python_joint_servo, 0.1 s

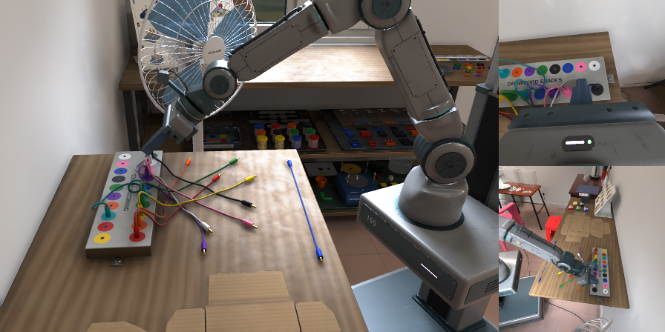R joints 31 26 8 98 1 11 -6, 671 -264 61, 67 -24 -70, -34 -94 0, 0. Torso joints 303. Camera 869 646 545, -38 -78 -50, -90 43 2
arm.servo_j([0.534, 0.447, 0.139, 1.718, 0.013, 0.188, -0.101])
arm.gripper.move(0.000)
torso.move(0.303)

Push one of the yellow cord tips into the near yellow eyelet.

arm.servo_j([0.533, 0.451, 0.138, 1.715, 0.014, 0.206, -0.099])
torso.move(0.302)
